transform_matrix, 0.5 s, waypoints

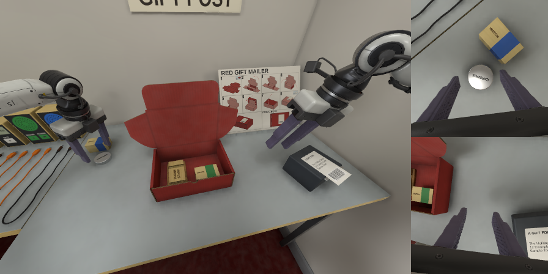R 425 -280 147, 19 25 -95, 7 -97 -24, 51. L 580 344 55, 9 19 -98, 90 -44 0, 80. Base. Head -9 40. Camera 154 -13 433, 76 -11 -64, -15 -99 0
right matrix: 0.979 0.067 0.194 0.425 0.016 -0.968 0.251 -0.280 0.204 -0.242 -0.948 0.147; gripper: 0.051
left matrix: 0.431 0.898 0.093 0.580 0.878 -0.441 0.186 0.344 0.208 0.002 -0.978 0.055; gripper: 0.080
base: 0.000 0.000 0.000
head: -0.149 0.701

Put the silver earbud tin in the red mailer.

left matrix: 0.431 0.897 0.094 0.581 0.878 -0.442 0.186 0.343 0.208 0.002 -0.978 0.018
